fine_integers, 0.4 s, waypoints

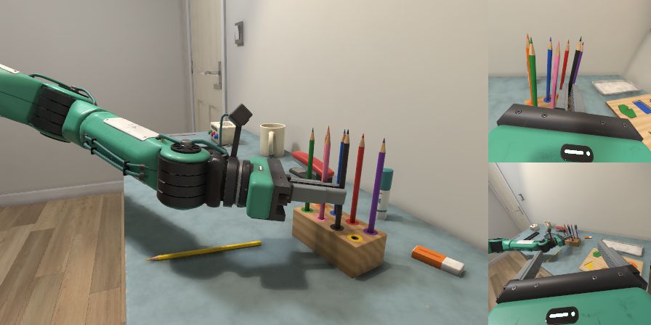R 507 -474 1104, 73 65 -22, 65 -76 -7, 110. L 808 -171 883, 93 -36 -12, -36 -93 0, 7. Camera 552 -484 1050, 34 89 -30, 93 -36 0
50694,-47378,110424,-20179,-6860,-15737,11000,80783,-17105,88313,21518,-4015,19026,680

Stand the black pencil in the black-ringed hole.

50772,-47324,110369,-20289,-6917,-15794,11000,80730,-17026,87393,21525,-4007,19012,2080
